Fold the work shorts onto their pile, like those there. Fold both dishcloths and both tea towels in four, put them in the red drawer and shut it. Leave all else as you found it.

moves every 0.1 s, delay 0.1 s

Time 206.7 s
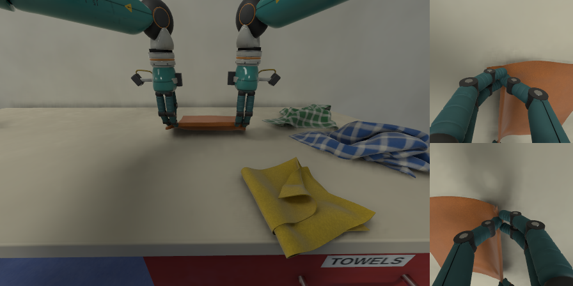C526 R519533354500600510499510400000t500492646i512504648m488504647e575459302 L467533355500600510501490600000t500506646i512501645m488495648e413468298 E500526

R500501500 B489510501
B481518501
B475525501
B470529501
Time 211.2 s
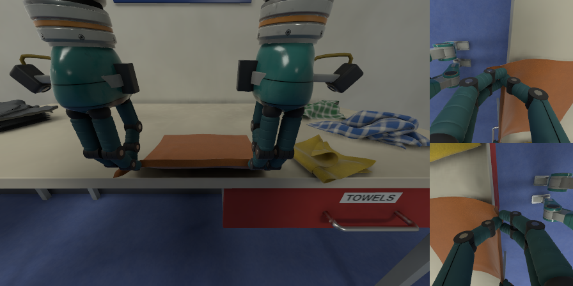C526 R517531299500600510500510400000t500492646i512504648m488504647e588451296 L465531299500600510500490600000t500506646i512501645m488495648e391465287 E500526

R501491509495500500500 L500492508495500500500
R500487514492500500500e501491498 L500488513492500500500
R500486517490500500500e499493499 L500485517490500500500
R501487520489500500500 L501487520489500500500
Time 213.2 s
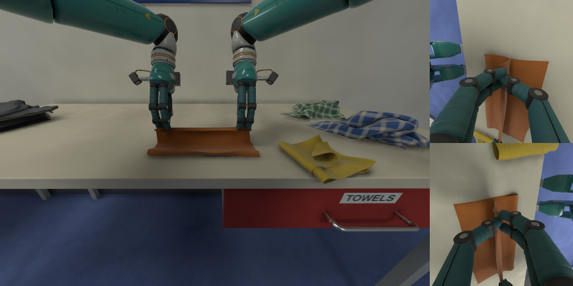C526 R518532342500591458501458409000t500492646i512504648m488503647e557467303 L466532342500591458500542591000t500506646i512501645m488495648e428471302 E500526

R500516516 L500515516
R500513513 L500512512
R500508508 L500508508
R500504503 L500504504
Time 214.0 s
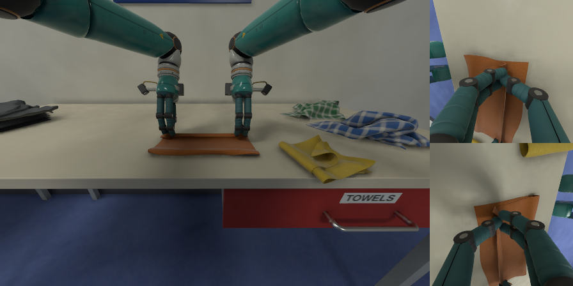C526 R518537347500591459501459409000t500492646i512504648m488503647e542473302 L466537347500591459500541591000t500506646i512501645m488495648e438474303 E500526

R501501511506501500500 L499500507506500500500
R501501513507500500500 L500500508507500500500
R501501512506500500500 L500501508506500500500
R500500508
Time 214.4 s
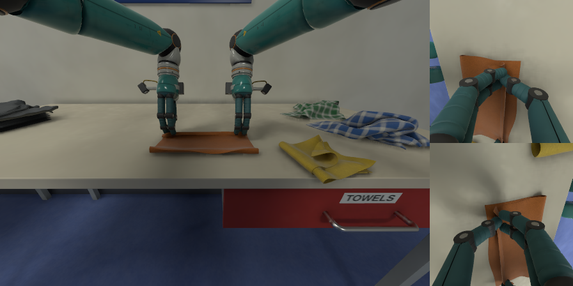C526 R518538352500594467501467406000t500492646i512504648m488504647e543472302 L466538350500594467500533594000t500506646i512501645m488495648e435473303 E500526

R500500503501500500500
hold
hold
hold
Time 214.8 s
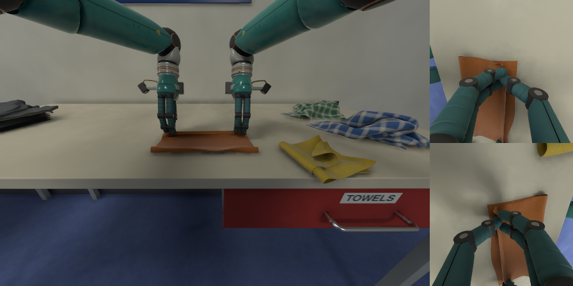C526 R518538353500595468500468405000t500492646i512504648m488504647e540473301 L466538351500595468500532595000t500506646i512501645m488495648e434473303 E500526

hold
R500500501502500500500t500509495i500492496m500494497 L499500501502500500500t500493496i500501499m500508496
R500500500503500500500t500498498i500504498m500505499 L499500501503500500500t500503498i500491500m500497498
R500499500504500500500t500486499i500516499m500517500 L500500500504500500500t500515500i500481501m500485499
R500499500504500500500t500483500i500520500m500520500 L500500500504500500500t500519501i500483501m500481500
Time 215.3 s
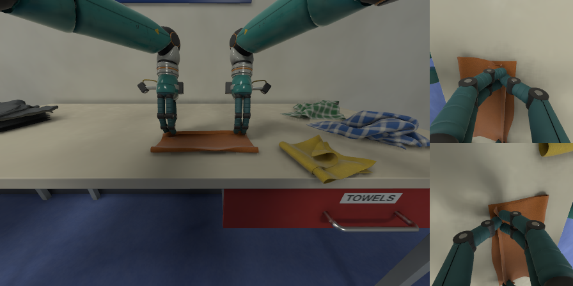C526 R518538353500596471501471404000t500491645i512506646m488506646e549470303 L466538351500596471500529596000t500507644i512497645m488494646e431472302 E500526

R500499500504500500500t500485500i500517500 L500500500503500500500t500516501i500482501m500483500
R500500501504500500500t500493500i500509500 L500501501504500500500t500508500i500489501m500491500
R500500501503500500500i500503500 L500501501504500500500
R499500500503500500500 L500500500503500500500m500499500
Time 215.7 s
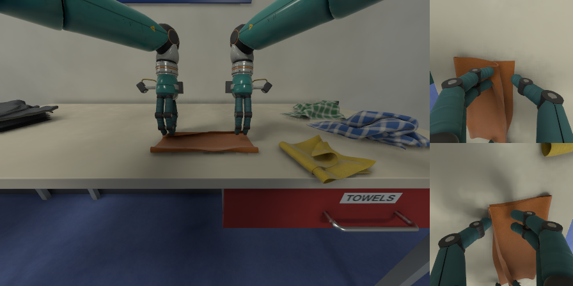C526 R518538354501597477500477403033t500475645i512524647m488524647e554468303 L466538352500597477500523597032t500525645i512477646m488476647e427472302 E500526

R500500500504500500500 L500500500503500500500
R500500500504500501500 L500500500504500500500
R500500500503500501500 L500500501504500500500
R500500500503500500500 L500500501503500500500
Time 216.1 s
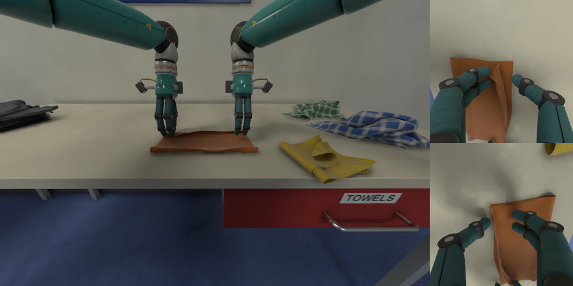C526 R518538354500598483501483402033t500474645i512524647m488525647e559466303 L466538352500598483499517598033t500526645i512476647m488475647e423471301 E500526

L500500500502500499500
hold
L500500500500500500500
hold
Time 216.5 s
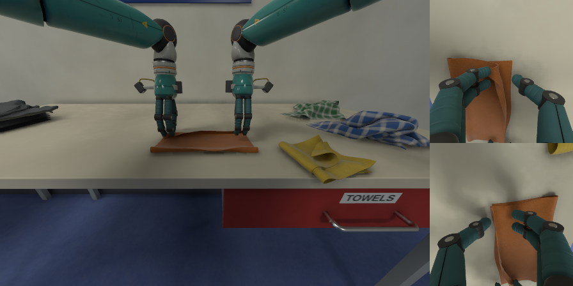C526 R518538354500599485501485401033t500474645i512524647m488525647e560466303 L466538352501599485500515599033t500526645i512476647m488475647e422471301 E500526

L500500501
R500500502501500500500 L499499504501500500500
R500499506503500500500 L499499509503500500500
R500497510504500500500 L499499514504500500500
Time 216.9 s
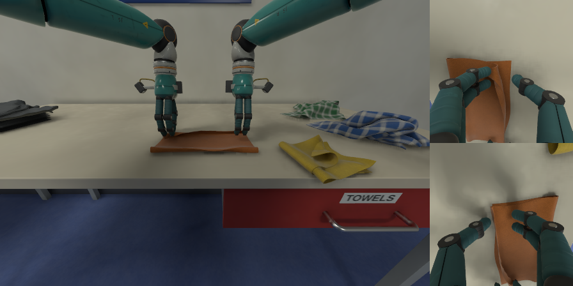C526 R518538355500599485501485401033t500474645i512524647m488525647e560466303 L466538353500599485500515599033t500526645i512476647m488475647e422471301 E500526

R500496512505500500500 L498499518505500500500
R499495512505500500500 L498497518505500500500
R500492511505500500500 L499494515505500500500
R500487507 L500488509
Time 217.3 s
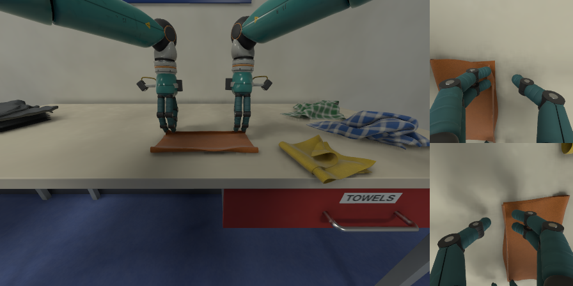C526 R518536360500600493501493400033t500474645i512524647m488525647e559464303 L465537361500600493500507600033t500526645i512476647m488475647e426470302 E500526

R500483501 L501483502
R500482498501500500500 L501481498
R500484496 L501483495501500500500
R499486493501500500500 L502485492
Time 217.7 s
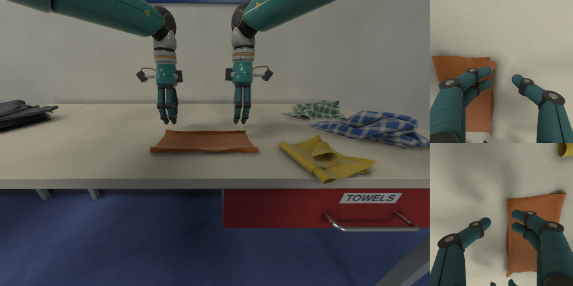C526 R518529361500600496501496400033t500474645i512524647m488525647e562459303 L465530362500600495499505600033t500526645i512476647m488475647e424466302 E500526

R498487490501500500500 L502486490501500500500
R498487488502500500500 L502487487502500500500
R498489485 L502489484
R497491482501500500500 L503490480501500500500
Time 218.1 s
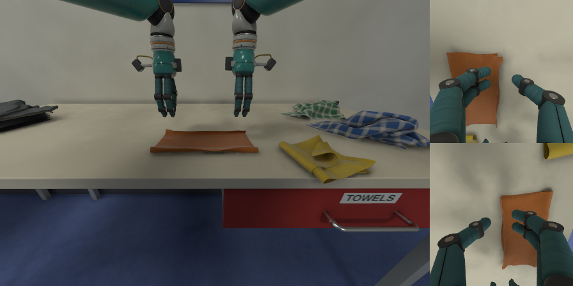C526 R518524357500600498501498400033t500474645i512524647m488525647e566455303 L466524358500600498499502600033t500526645i512476647m488475647e419463300 E500526

R496492481e513488496 L503492479501500500500
R497494485501500500500e510489497 L502494483501500500500e487492495
R499497489e508494497 L501497488
Re503498499 L501498494500500500500
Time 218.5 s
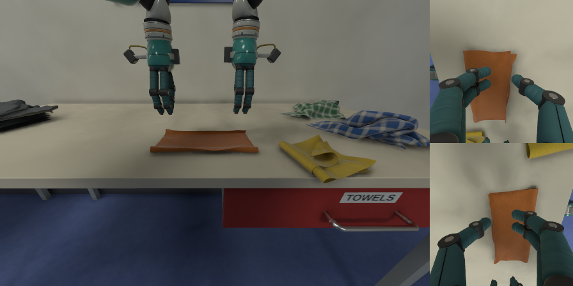C526 R516520349500600500501500400033t500474645i512524647m488525647e572450301 L467520349500600500499500600033t500526645i512476647m488475647e412459298 E500526

hold
hold
hold
R497500500500497501500i500499500m500499500 L501500498500497500500i500501500
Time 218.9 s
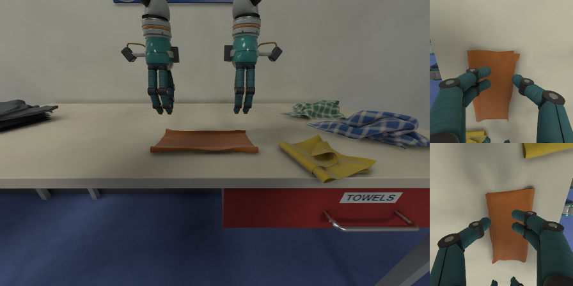C526 R516520348500600500501500400033t500474645i512524647m488525647e572450301 L467520348500600500499500600033t500526645i512476647m488475647e412459298 E500526

R494501500500493501500t500501500 L503501496500492499500t500499500m500501500
R490502500500488501500 L505502493501488499500
R488502500499484501500 L506502492501485499500
R488502500499483501500 L507502491501484499500
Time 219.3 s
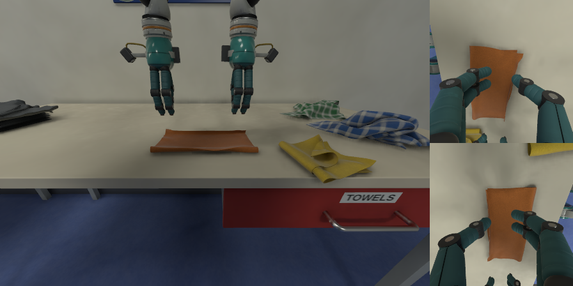C526 R514520348499600500511500401032t500475645i512524647m488524647e571451301 L469520346501600501488500599032t500525645i512476647m488476647e411460298 E500526

R488502501499484501500 L508502491501483499500
R487502501499484501500 L508502491501483498500
R487502500500483502500 L507502490501484498500
R487502500500483502500 L507502490501484499500
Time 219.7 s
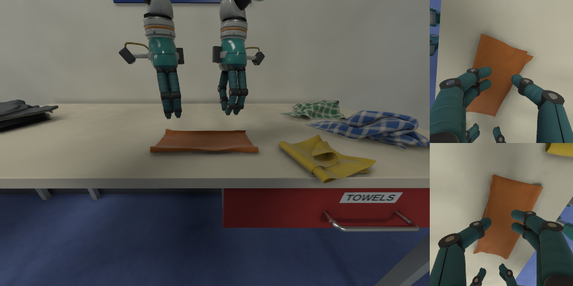C526 R507521348498600497539498408031t500475645i512523647m488524647e565454303 L472521341503600503461499592031t500525645i512477647m488476646e409460297 E500526

R487502501500484501500 L507502491501483499500
R487502501499484501500 L507502491500483498500
R488502501499483501500 L507502491500484498500
R488502501500483501500 L507502490501484499500
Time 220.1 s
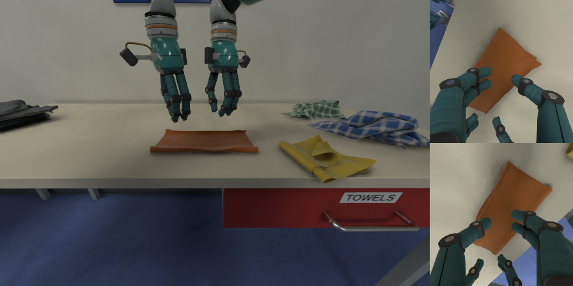C526 R501522349497600495562498421031t500475645i512523647m488524647e559456303 L476522337504600504438499579031t500525645i512477647m488476646e409460297 E500526

R487502500500484502500 L507502490501483499500
R487502500499484502500 L507502491501483498500
R487502501499483501500 L508502491501483498500
R487502501500483501500 L508502491501484499500
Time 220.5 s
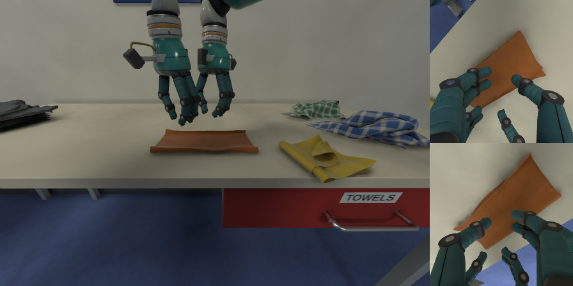C526 R496523349496600493578499437031t500475645i512523647m488524647e554458303 L478523334504600507422499563031t500525645i512477647m488476646e409460297 E500526

R488502500500484501500 L507502491501485499500
R491501500500488501500 L505501492500488499500
R494501500500493501500 L503501495500492499500
R497500500500496501500 L502500498500496499500
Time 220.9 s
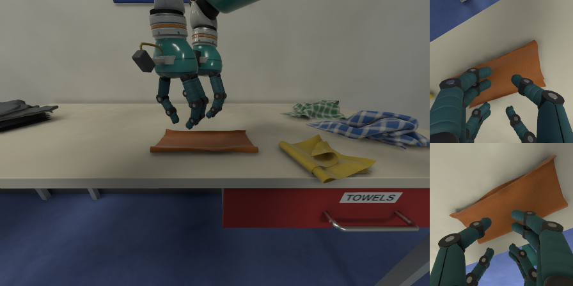C526 R491524349496600491591500458031t500475645i512523647m488524647e547460303 L481524330504600509409500543031t500525645i512477647m488476646e409461297 E500526

R499500500
hold
hold
hold
B501496506
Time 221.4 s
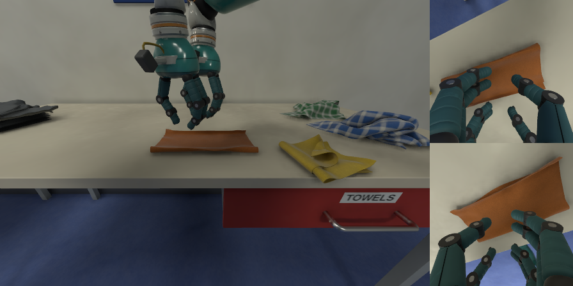C526 R490524349496599491592500460031t500475645i512523647m488524647e547460303 L482524329505600509409501541031t500525645i512477647m488476646e409461297 E500526

B503490517
B505484528
B507478538
B509473546
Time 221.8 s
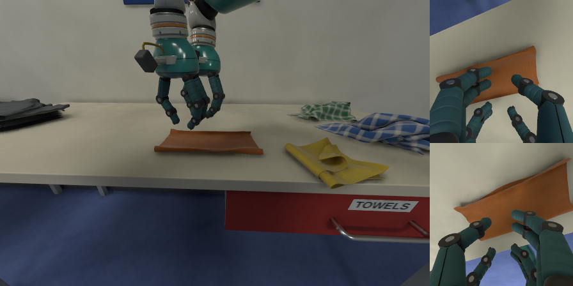C526 R491524349496600491592500460031t500475645i512523647m488524647e547460302 L482524329505599509409501541031t500525645i512477647m488476646e410461298 E500526

B510470552
B510468556
B510467557
B510468555
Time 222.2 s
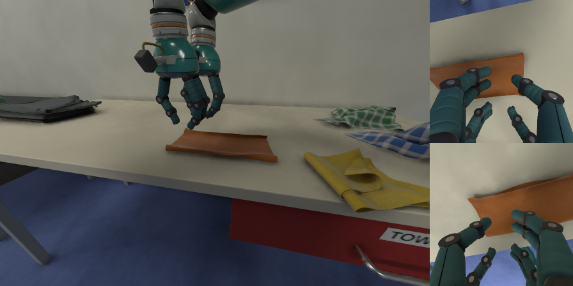C526 R491524349496599491592500460031t500475645i512523647m488524647e547460303 L482524329505599509409501541031t500525645i512477647m488476646e409461297 E500526

B510470552
B509474545
B507479537
B505485528
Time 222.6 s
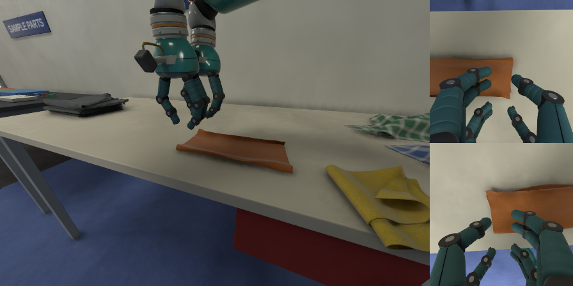C526 R491524349496599491592500460031t500475645i512523647m488524647e546460303 L482524329505600509409501541031t500525645i512477647m488476646e409461297 E500526

B502491516
hold
hold
hold
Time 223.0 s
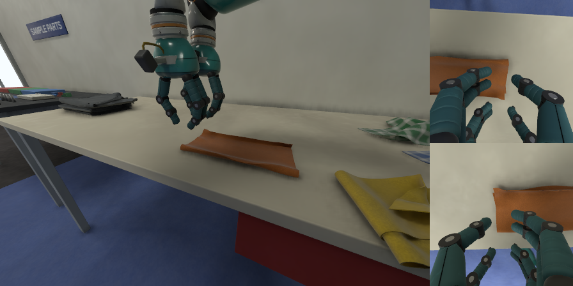C526 R491524349496600491592500460031t500475645i512523647m488524647e547460303 L482524329505600509409501541031t500525645i512477647m488476646e409461297 E500526

hold
hold
hold
hold
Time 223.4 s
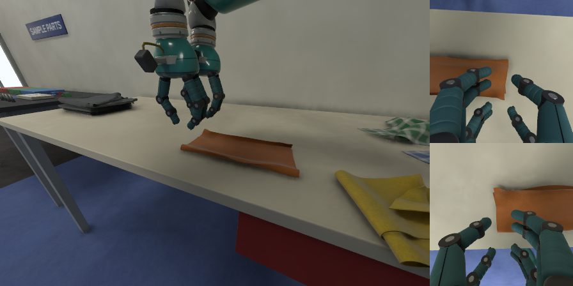C526 R491524349496600491592500460031t500475645i512523647m488524647e547460303 L482524329505600509409501541031t500525645i512477647m488476646e409461297 E500526

R501506501499500499500 L501505501499500499500
R502512502499500497500 L502512502499500497500
R502519502498500495500 L502519503498500496500
R501524502497499494500 L502523503498500495500
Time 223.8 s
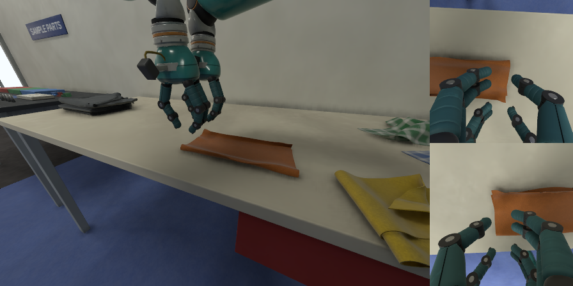C526 R491527350499599490592497460031t500475645i512523647m488524647e545461303 L482527330507599508409504541031t500525645i512477647m488476646e409463297 E500526

R500527502 L501525502499501496500
R500525501500500498500 L500524501499501498500
R501520500 L501519500500500499500
R500512500 L500513500
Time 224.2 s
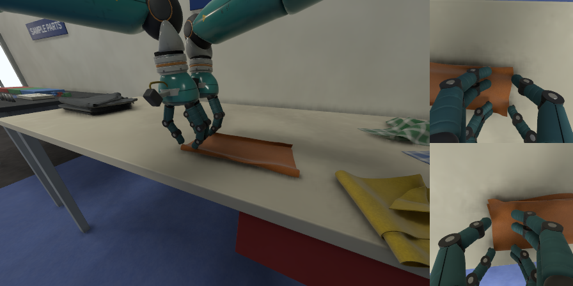C526 R492539350504599487591491460031t500475645i512523647m488524647e537469301 L483538331512599505409509541031t500525645i512477647m488476646e408471297 E500526

R500506500500500500500 Li500499500
L500502500
hold
Rt500499501
Rt500503501i500496500m500496500 Lt500497501i500504500m500504500
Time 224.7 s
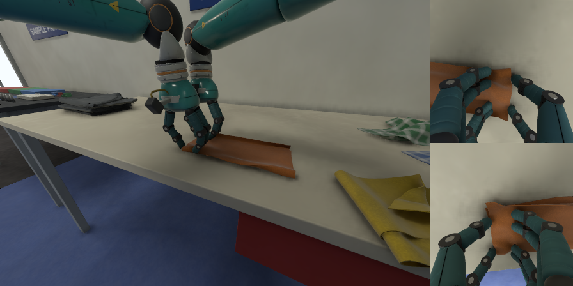C526 R492540350504599488591492460031t500476645i512523647m488524647e536470301 L483540331512599506409509541031t500524645i512476647m488476646e408471297 E500526

R502502499t500504501i500495500m500495500 L502502499499500499500t500496500i500505500m500505500
R503503498499500499500t500505500i500495500m500495500 L503502499t500496500i500505500m500505500
R505503498t500506500i500495500m500495500 L504503498t500495500i500505500m500505500
R505503498499500498500t500506500i500495500m500495500 L504503498t500495500i500505500m500505500
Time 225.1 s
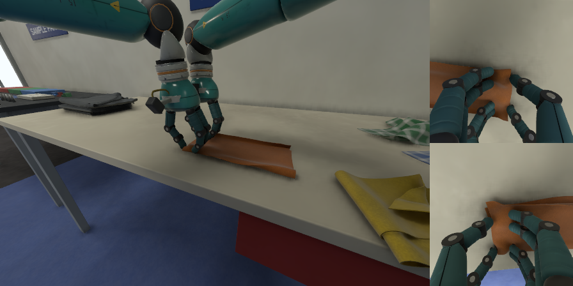C526 R492540350504599488591492461023t500479646i512519647m488519647e537470301 L484540331512599506409509541024t500522645i512480647m488481647e409471297 E500526

R505503498t500505500i500495500m500495500 L504503498499500499500i500505500m500505500
R504503498t500505500i500495500m500495500 L504503498t500495500i500505500m500505500
R504503498499500499500t500505500i500495500m500495500 L504503498499501498500i500505500m500505500
R504503498t500505500i500495500m500495500 L504503498t500496500i500505500m500505500
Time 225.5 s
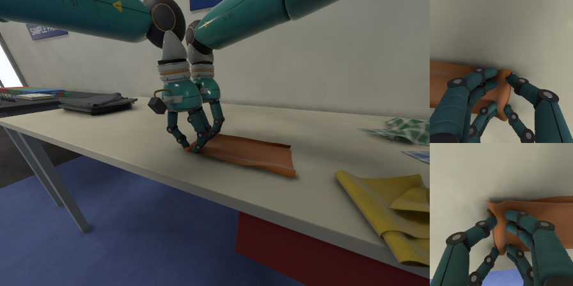C526 R493540349505599487591490461010t500486646i512512647m488513647e539469301 L485540330514599505409510541012t500517645i512487647m488487647e409472297 E500526

R504503499499500498500t500505500i500495500m500494500 L504503498t500496500i500506500m500505500
R505503499t500506500i500494500m500494500 L504503498499500499500t500495500i500506500m500505500
Rt500506500i500494500m500493500 L503504499t500495500i500506500m500505500
R503503499t500506500i500495500m500493499 Lt500495500i500506500m500506500
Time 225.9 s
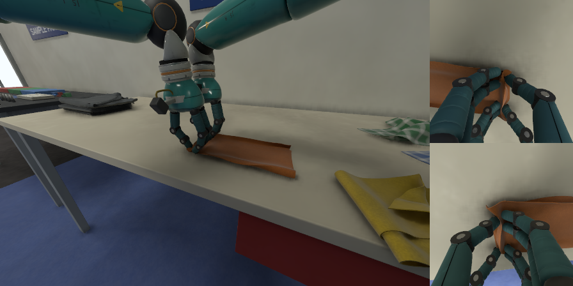C526 R495540349506599487591489461000t500490646i512507647m488508648e540469302 L486540329515599505410512541004t500513646i512492647m488492647e410472297 E500526

Rt500504500i500494500m500492499 L501504499t500495500i500507499m500506499
Rt500505498i500496499m500495498 Lt500500499i500502499m500507499
Rt500510496i500493497m500491496 Lt500495498i500506498m500504498
Rt500514494i500490495m500489495 Lt500490496i500508496m500507496
Rt500514494m500488495 Lt500487495i500510496m500508496
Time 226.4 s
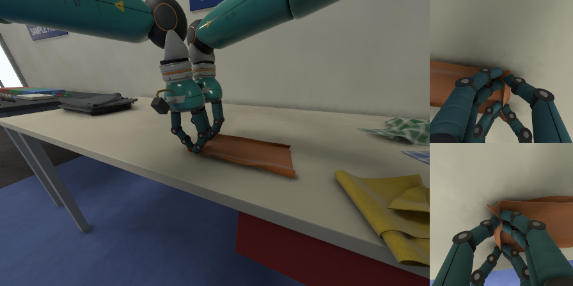C526 R495540349507599487591489461000t500490647i512505648m488506648e540469302 L487540329515599504410512541001t500513646i512494647m488496647e410472297 E500526

hold
Rt500514494
hold
Rm500489495
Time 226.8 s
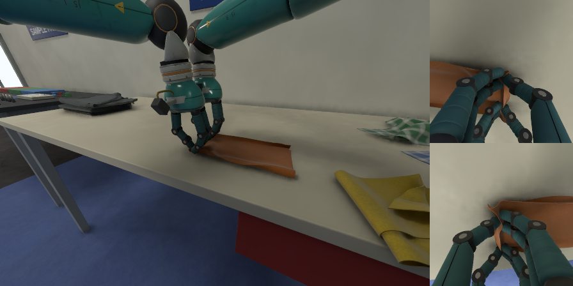C526 R495540349507599487591489461000t500491647i512505647m488505648e540469302 L487540329515599504410512541000t500510645i512496646m488497647e410472297 E500526

R501502501500500501500 L500500499500500501500
R502497500501500503500 L501495499502499504500
R505489499502501506500 L503489498503499507500
R507482498504501509500 L506483497504499509500
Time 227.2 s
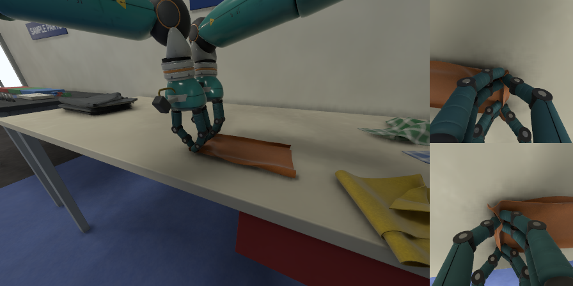C526 R496538348502599488592493461000t500491647i512505647m488505648e547467303 L487537329509599507409506541000t500510645i512497646m488497646e412470298 E500526

R509480497504501510500 L509481495504499509500
R512480496503501508500 L511483494503499508500
R515482495503502507500 L513484494502499507500t500494498i500505498m500505498
R517484494503502507500 L516485493502499507500t500493497m500506497
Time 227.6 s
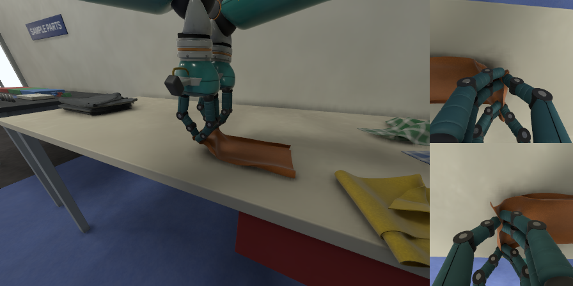C526 R499531346491599493591506460000t500491647i512505647m488505648e560463304 L491531327498599512408494539000t500510645i512497646m488497646e419465300 E500526

R517487494503501506500 L516488492503500506500t500492497i500506497
R513491495502500505500 L512492494502500504500t500491496i500507497m500507497
R507494498 L506495497
R503497500 L502499498500500501500
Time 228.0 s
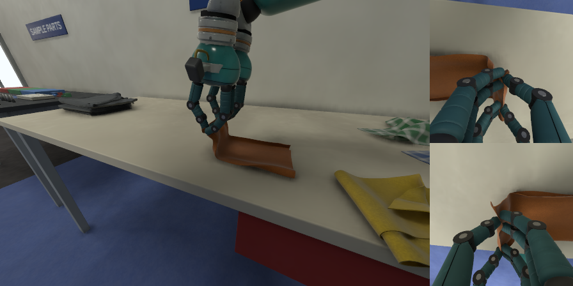C526 R505526344483598497590515459000t500491647i512505647m488505648e574460302 L496526325491598515409486539000t500510645i512497646m488497646e428461302 E500526

L500500499
hold
hold
R506497499501501502500 L504498498500499501500
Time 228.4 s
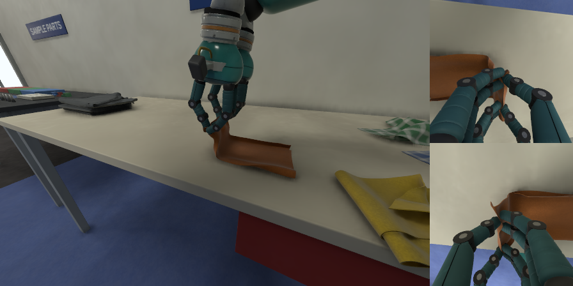C526 R505526344483598497590515459000t500491647i512505647m488505648e575460302 L497525325490598515409485539000t500510645i512497646m488497646e429461302 E500526

R511494497502501503500 L509496496501499503500
R516492495502501505500 L516493493502500505500e522490501
R520492493502501506500 L519493491503500506500
R522493492503501507500 L520494491503499506500
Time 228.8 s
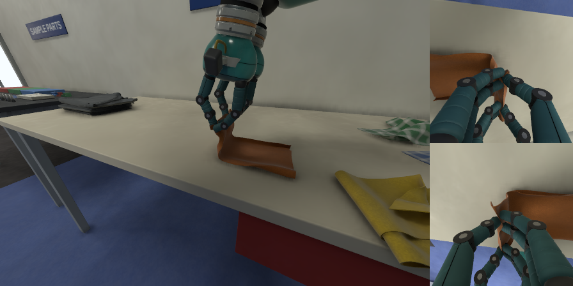C526 R510524342477597499589521459000t500491647i512505647m488505648e582459300 L502523323485597518410479538000t500510645i512497646m488497646e435459303 E500526

R521496492503501507500 L520497491502499506500
R521499492503501506500 L520499491502499506500
R521501493503501506500 L520502490503499507500
R522503493503501507500 L521505490503499506500
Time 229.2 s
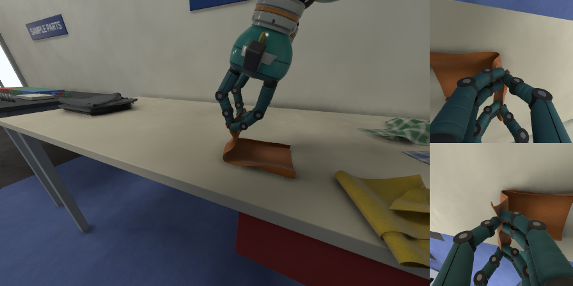C526 R520523337467594504585532459000t500491647i512505647m488505648e599460292 L511522318474594522412467535000t500510645i512497646m488497646e453457302 E500526

R522506492503501507500 L521508490503499506500
R521508492503501506500 L520509490503500506500
R520510493503501506500e525502480 L520510491502500506500
R520510493503501507500 L519512491502499506500
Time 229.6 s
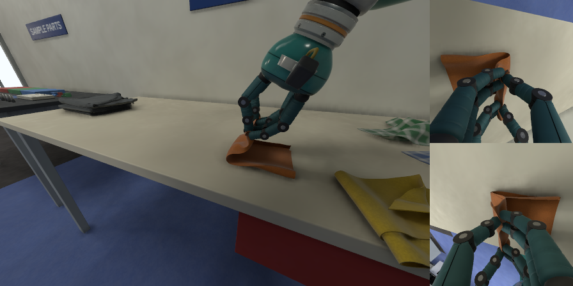C526 R528526334458590509581542459000t500491647i512505647m488505648e611461283 L520526315465590526415458533000t500510645i512497646m488497646e467459299 E500526

R520511493503500506500 L518512491503499506500
R519511494503501506500 L518512491503499506500
R518512494503501506500 L517514491502499506500
R518513495503501506500 L517515492502500506500
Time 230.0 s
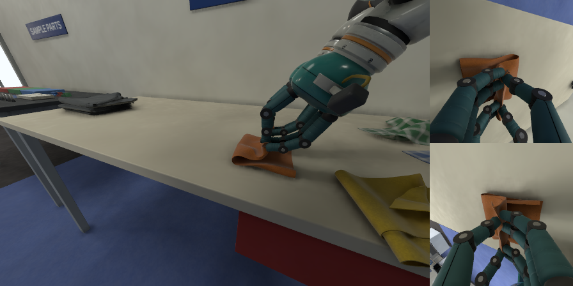C526 R536531330450585512577551461000t500491647i512505647m488505648e620464275 L528531311456585528419449529000t500510645i512497646m488497646e481463293 E500526

R517514495503501506500 L516515492502500505500
R513511496503501505500 L512512493502500504500
R509507499502501503500 L507508495501500503500
L503505497
